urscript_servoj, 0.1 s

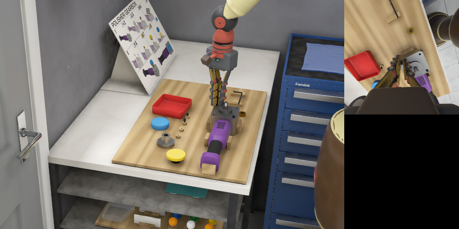R joints 14 10 32 99 0 39 105, 531 -127 95, 0 0 -100, -88 48 0, 7. Torso joints 258. Base. Camera 385 1549 943, 15 -87 -48, -98 -19 2
servoj([0.2467, 0.1679, 0.5623, 1.7252, -0.0055, 0.6820, 1.8249])
rq_move(242)
set_torso([0.258])
set_base([0.000, 0.000, 0.0000])

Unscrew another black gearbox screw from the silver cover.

servoj([0.2463, 0.1738, 0.5600, 1.7173, -0.0052, 0.6855, 1.3106])
rq_move(255)
